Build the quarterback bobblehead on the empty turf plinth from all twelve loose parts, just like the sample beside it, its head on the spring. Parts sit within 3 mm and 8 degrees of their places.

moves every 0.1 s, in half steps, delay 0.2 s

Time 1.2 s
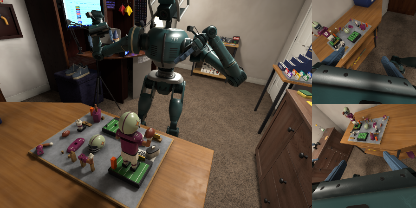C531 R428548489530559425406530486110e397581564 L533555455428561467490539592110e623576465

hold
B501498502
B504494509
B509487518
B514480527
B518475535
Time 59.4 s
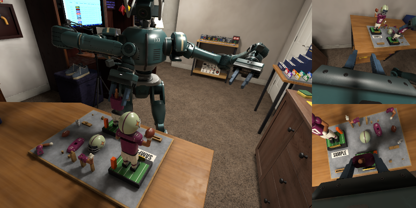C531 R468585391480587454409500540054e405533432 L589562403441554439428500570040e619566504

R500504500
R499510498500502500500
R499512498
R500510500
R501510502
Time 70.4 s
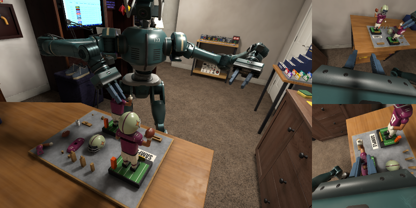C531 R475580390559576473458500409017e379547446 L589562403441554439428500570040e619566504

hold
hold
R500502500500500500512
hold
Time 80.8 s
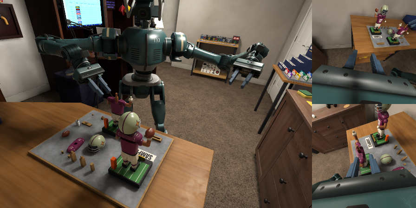C531 R457576394568560458447499415029e363550467 L589562403441554439428500570040e619566504

R468516463508536507500
R469524466508536507500
R471534470508538507500e512496480
R473538473510538506500e515496477
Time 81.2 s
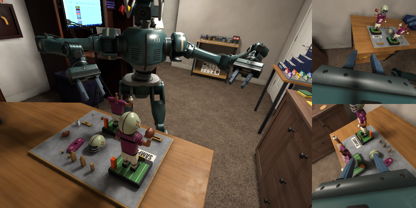C531 R449577386551567445427500432058e364549465 L589562403441554439428500570040e619566504

R475538477510538506500e513498478
R477540480510536506500
R479542481511536504500
R480544483511536504500
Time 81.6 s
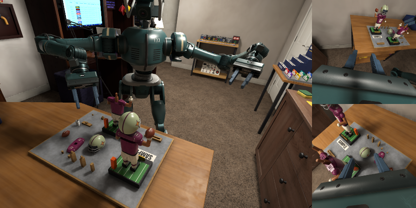C531 R443584380531572439411500454058e367549461 L589562403441554439428500570040e619566504

R480542483511538504500
R479542486511538504500
R481544485512536501500
R481544485512536501500
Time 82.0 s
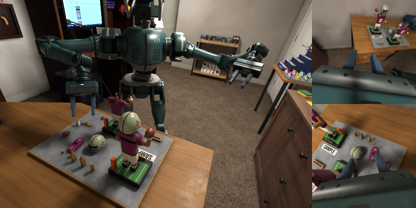C531 R439593376513578439402500479058e371550455 L589562403441554439428500570040e619566504

R481544485511536499500
R484542486511536499500e527508473
R485544483511536499500e530506471
R487542482511534499500
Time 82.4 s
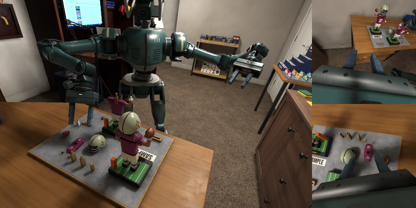C531 R435602373497583444400500505058e376553449 L589562403441554439428500570040e619566504

R491534487506522499500
R495520491
hold
R499502498
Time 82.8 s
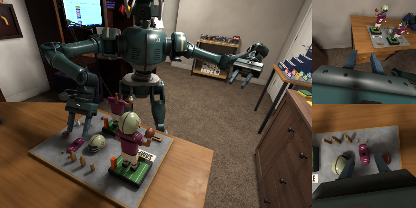C531 R433611369486587452404500528058e382555444 L589562403441554439428500570040e619566504

hold
hold
R497516490500498500500
R497532481
R496538479500498500500
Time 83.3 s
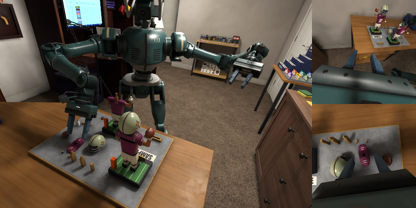C531 R433612369486587452404500528058e382555444 L589562403441554439428500570040e619566504

R495532482
R496522488
R498516492
hold
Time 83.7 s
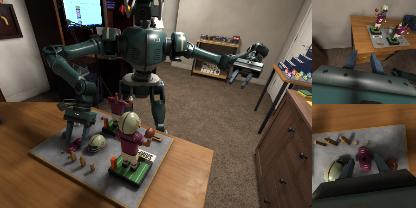C531 R432618365487587452404500527058e384558442 L589562403441554439428500570040e619566504

hold
hold
R498500501500500500460
R498500501500500500460
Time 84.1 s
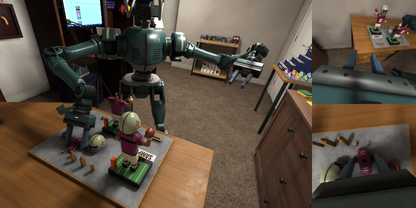C531 R432621364487587452404501527058e385559442 L589562403441554439428500570040e619566504

R500500500500500500460
R500500500500500500460
R500500500500500500462
hold
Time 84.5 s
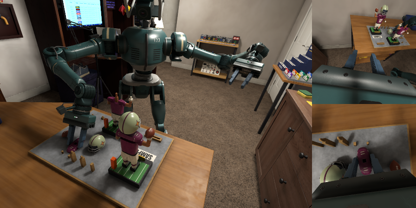C531 R432621364487587452404501527038e385559442 L589562403441554439428500570040e619566504

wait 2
R500492500
R500480500500498500500
R506462504500486500500
R514450506500474500500
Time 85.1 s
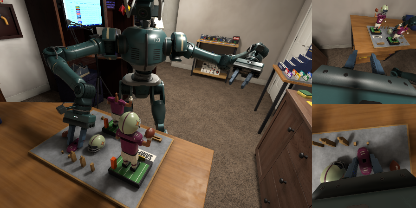C531 R432620364487587452404501526037e385559442 L589562403441554439428500570040e619566504

R521444510500466500500
R525444514500464500500
R529446517500464500500
R531444518500464500500e486476512
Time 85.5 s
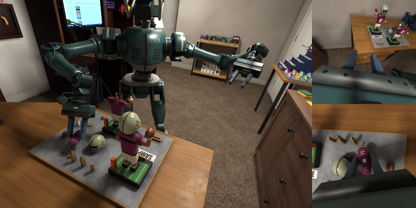C531 R434609366496586450400500508037e381555444 L589562403441554439428500570040e619566504

R532446520500464500500e487476509
R532446520500464500500e491480509
R532448520502464499500e493482508
R533448521502464499500
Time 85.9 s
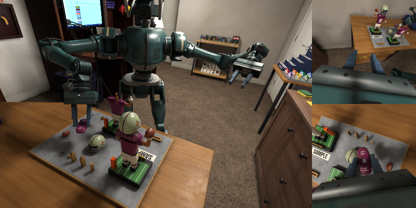C531 R441598370509586450402500482037e379550447 L589562403441554439428500570040e619566504

R533448521499464498500
R534448523499464498500
R537452524500464500500
R537452524500464500500
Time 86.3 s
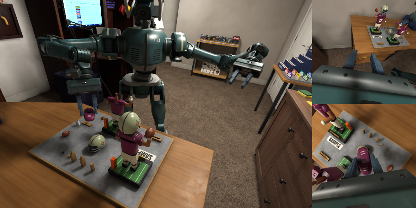C531 R448587374522586454410500457037e377547448 L589562403441554439428500570040e619566504

R538454526500464500500
R538454526500464500500
R541456528500464500500
R541458528502464499500
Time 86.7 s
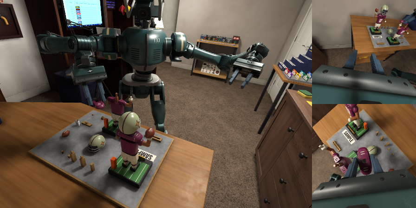C531 R455577380533586461424500435037e378545448 L589562403441554439428500570040e619566504

R542458530502464499500
R543462532500464500500
R544472534500464500500
R540486531500468500500
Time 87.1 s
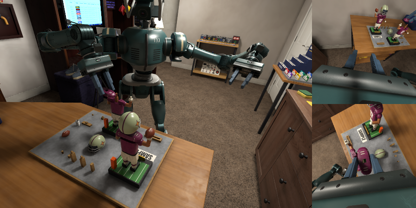C531 R464568386542586472444500417037e381542445 L589562403441554439428500570040e619566504

R525506519500480500500
R511520508
R501522502
R497514499
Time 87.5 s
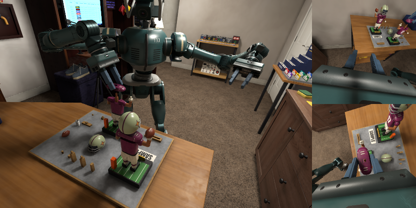C531 R470567392546586480461500408037e384542443 L589562403441554439428500570040e619566504

R499508498
hold
hold
hold
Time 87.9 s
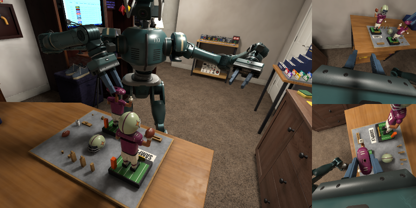C531 R470570392546586480460500408037e383543443 L589562403441554439428500570040e619566504

hold
R500506500500498500500
R500510500
R498512501
R498508501
R500508500
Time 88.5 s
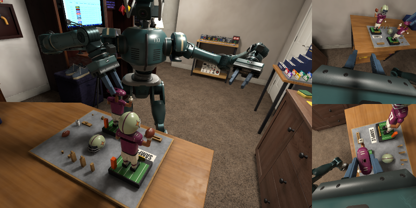C531 R470571392547586480461500408037e384544443 L589562403441554439428500570040e619566504

R500510500
hold
hold
hold
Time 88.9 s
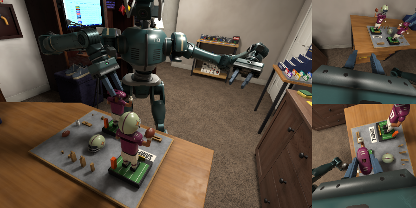C531 R470573392547586480461500408037e383544443 L589562403441554439428500570040e619566504

R500512500e498500501
R500522500e496504502
R500526500e494504505
R500524500502502499500
R500514500
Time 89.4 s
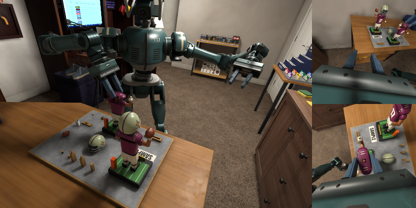C531 R470575392547586480461500408037e383545443 L589562403441554439428500570040e619566504

hold
hold
R500502500
hold
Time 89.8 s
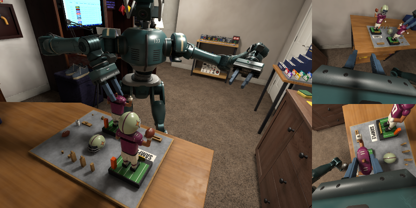C531 R470578392547586480460500408037e382546444 L589562403441554439428500570040e619567503

hold
R500502500500500500513
hold
hold
hold
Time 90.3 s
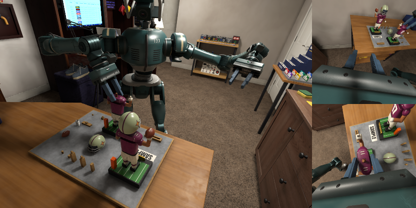C531 R470579392547586480460500408043e382546444 L589562403441554439428500570040e619567503

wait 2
R493486504
R484474508500502500500
R472466512500512500500
R463470512499524498500
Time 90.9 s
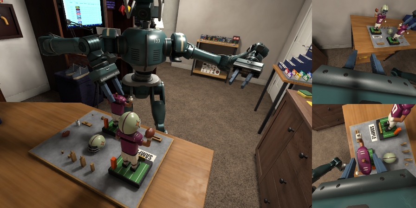C531 R470578392547586480460500408050e382546444 L589562403441554439428500570040e619567503

R457484513499532498500
R455502514499536498485
R455516514499538498500
R456520511499538498500
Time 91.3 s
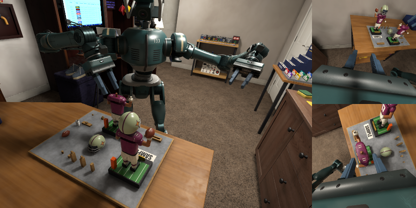C531 R463572394544586473447500415050e377544449 L589562403441554439428500570040e619567503

R457524513500538500500
R459526512500538500500
R461528511497538499500
R461530511497538499500
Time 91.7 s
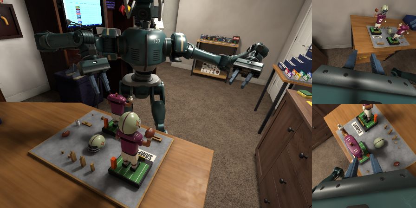C531 R453576397536585461426500433035e370545456 L589562403441554439428500570040e619567503

R461532511499538498500
R462532510500538500500
R463534512498538501500e493504513
R465534511498538501500e491502513
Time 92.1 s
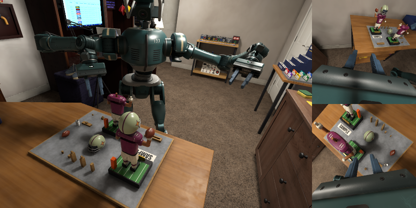C531 R445582399525584452410501455035e366547462 L589562403441554439428500570040e619567503

R465536511497538499500
R467538510498540501500
R469538509500538500500
R467538510498538501500
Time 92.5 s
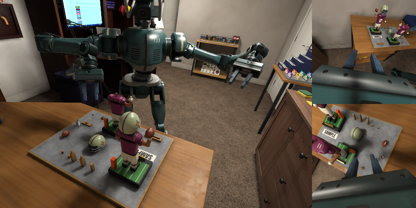C531 R437589401510583446402500482035e364549465 L589562403441554439428500570040e619567504

R467538510498538501500
R469540509498538501500
R469540505498538501500
R470540504498538501500
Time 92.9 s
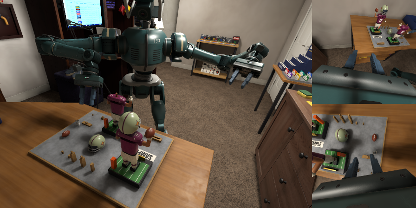C531 R431597403495583444400500510035e364551465 L589562403441554439428500570040e619567503

R470542497498538501500
R474542493498534501500
R484532490500522500500
R492520493
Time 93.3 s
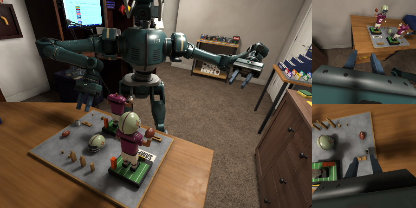C531 R424606403479582446407500536035e366554462 L589562403441554439428500570040e619567503

R497508495
hold
R499500498
R500500500
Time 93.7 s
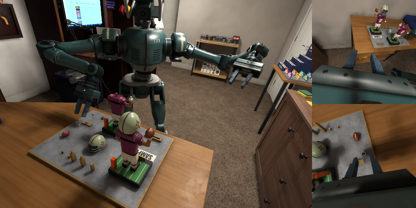C531 R422611401474582449411500545035e367556460 L589562403441554439428500570040e619567503

hold
hold
R495516491e503496496
R490530480
R488534477
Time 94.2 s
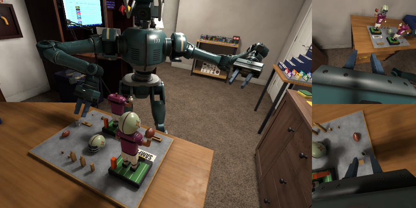C531 R422611401474582449411500545035e367556460 L589562403441554439428500570040e619567503

R491530482
R494520487
R495514491
hold
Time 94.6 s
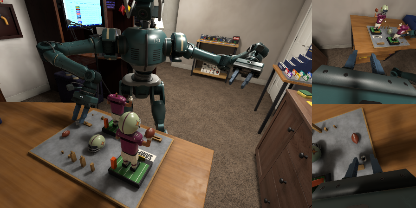C531 R420618397474582449411500545035e368557459 L589562403441554439428500570040e619567503

hold
hold
R500500500500500500465
hold
R500500500
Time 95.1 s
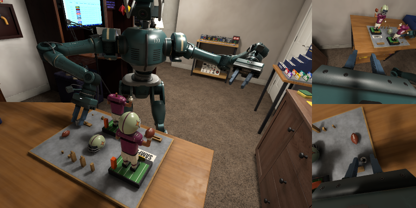C531 R420619396474582449411501545035e368557459 L589562403441554439428500570040e619567503

hold
hold
hold
hold
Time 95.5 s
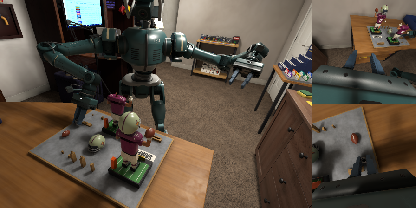C531 R420619396474582449411500545015e368557459 L589562403441554439428500570040e619567503

hold
R500492500
R500480500500498500500
R504462500500492500500
R511450499500486500500
R524438495500476500500
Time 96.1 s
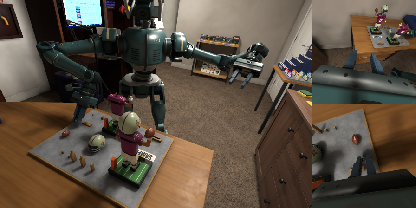C531 R420616396475582448410500544015e368557459 L589562403441554439428500570040e619567503

R537430493500468500500
R546428493500464500500
R548430494500464500500
R552432492500462500500
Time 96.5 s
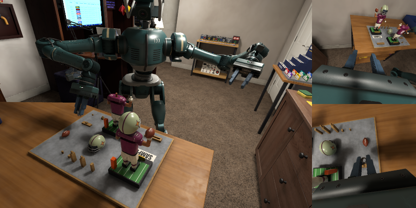C531 R425603395485582445404500527015e367553461 L589562403441554439428500570040e619567503

R555434493500462500500e506472490
R556434492500464500500
R556436492500464500500
R559440493500464500500
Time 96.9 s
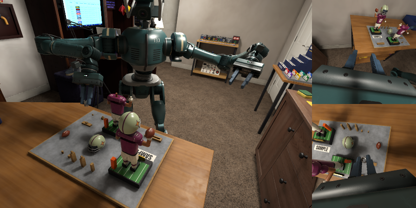C531 R436589394500582443400500500015e368549459 L589562403441554439428500570040e619566504

R561440492499464498500
R563442493499464498500
R566444494500464500500
R570448492498464501500
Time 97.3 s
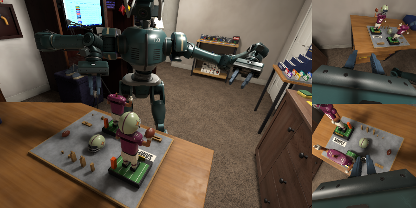C531 R448576393515582444403500474015e372544455 L589562403441554439428500570040e619566504

R570454492498464501500
R568468493499464498500
R560482494499468498500
R537504497500482500500e518494487
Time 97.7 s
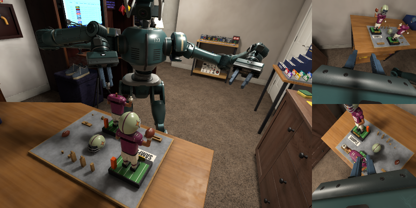C531 R463566392528582450414499450015e378540448 L589562403441554439428500570040e619566504

R513520500500494500500
R503522501
R498516501
hold
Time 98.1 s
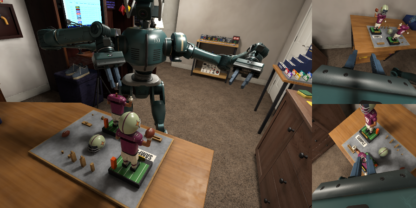C531 R470567391534581453420499440015e382539445 L589562403441554439428500570040e619567504

R499504498
hold
hold
hold
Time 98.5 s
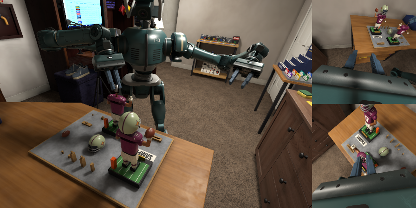C531 R469568391534581453420499440015e382540445 L589562403441554439428500570040e619566504

R500504500
R500510500
R498512501
R498510501
R500510500
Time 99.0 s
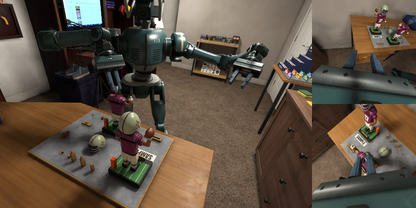C531 R469570391534581453420499440015e382541445 L589562403441554439428500570040e619566504

R500510500
R500506500
R500502500
hold
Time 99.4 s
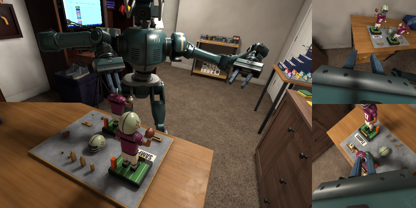C531 R469572391534581453420499440015e381542445 L589562403441554439428500570040e619567504

hold
R500506500
R500510500
R500512500
R500508500
R500506500
